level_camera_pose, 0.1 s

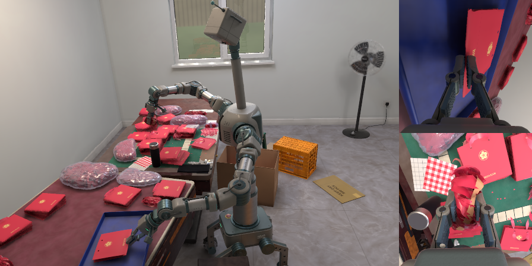R -394 763 1974, -29 95 11, 36 0 93, 22. L -356 930 1008, -76 65 -6, -65 -76 -5, 3. Base. Camera 1028, -3 41 91, 100 7 0
R401691743471595511536500593022 L411733502424565494435424495003 B500500500

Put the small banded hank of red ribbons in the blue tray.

R401691743470595511536501593020 L411733502424565494435424495032
